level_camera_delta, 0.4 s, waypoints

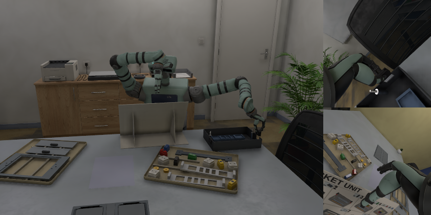R -17 393 1542, 0 100 0, -12 0 -99, 81, tips 13 -10 103, 18 89 104, 3 90 105. L 589 646 1517, 0 100 0, -99 0 -15, 7, tips 12 -29 104, 17 -48 105, 3 -49 105. Base. Camera 742, 0 31 95, 100 0 0

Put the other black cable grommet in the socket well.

R500500500 L501503501491501495493t501485495i500510496m500505498 B500500500
